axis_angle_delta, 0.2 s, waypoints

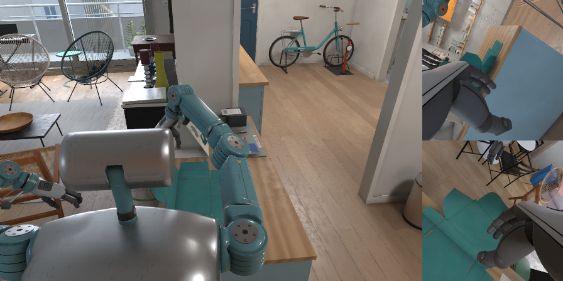R 597 -26 1133, 18 -25 -95, -1 97 -26, 37, tips 15 21 125, 21 73 125, 4 73 125. L 450 343 990, 34 -14 -93, 5 99 -13, 62, tips 15 -8 124, 21 -85 125, 4 -85 125. Base. Camera -404 -173 1737, 87 0 -50, -1 -100 -2

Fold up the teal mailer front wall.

right position: 0.0 0.0 0.0; gripper: 3.7; thumb: 0.0 0.0 0.0; index: 0.0 0.1 0.0; middle: 0.0 0.0 0.0
left position: 0.0 0.0 0.0; gripper: 6.2; thumb: 0.0 0.0 0.1; index: 0.0 0.0 0.0; middle: 0.0 0.0 0.0
base: 0.1 0.8 0.0
